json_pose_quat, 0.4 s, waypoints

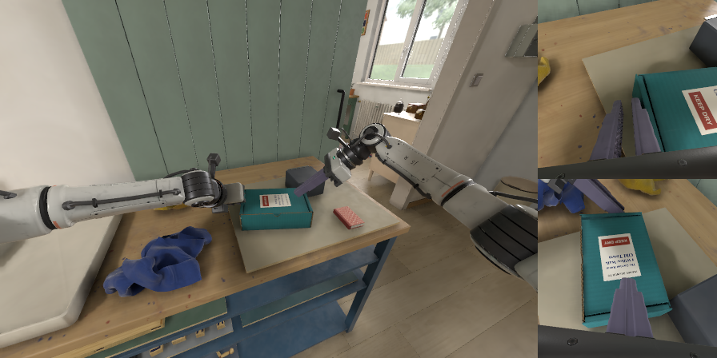R 661 -130 106, 19 66 -73, 96 -28 0, 0. L 679 78 63, 72 -17 -68, -7 -98 17, 14. Base. Camera 160 -5 452, 86 -5 -51, -6 -100 0
{"right": {"position": [0.661, -0.130, 0.106], "rotation": [0.222, -0.743, -0.559, -0.292], "gripper": 0.000}, "left": {"position": [0.679, 0.078, 0.063], "rotation": [0.094, 0.915, 0.000, 0.392], "gripper": 0.014}, "base": [0.000, 0.000, 0.000]}

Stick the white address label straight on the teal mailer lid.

{"right": {"position": [0.661, -0.130, 0.105]}, "left": {"position": [0.679, 0.056, 0.063], "rotation": [0.094, 0.915, 0.001, 0.392]}}
